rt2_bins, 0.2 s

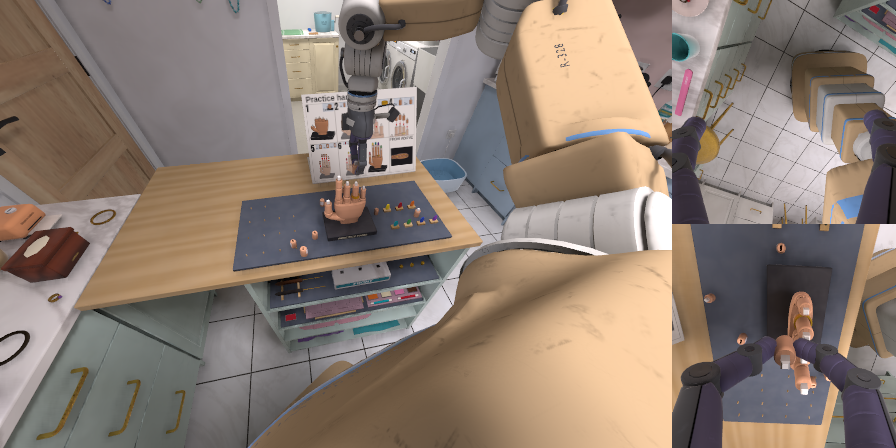R 422 -411 208, 1 -1 -100, -87 49 -1, 11, tips 0 -13 145, 0 14 146. L 305 298 336, 0 0 -100, 0 -100 0, 126, tips 0 75 146, 0 -74 147. Base. Head -40 48. Camera 80 -52 537, 51 -43 -74, -65 -76 0

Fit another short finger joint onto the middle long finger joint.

0 126 145 132 128 128 127 255 128 128 128 128 128 128 128 128 128 128 128 128 0 128 128 128 128 128 128 128 128 128 128 128
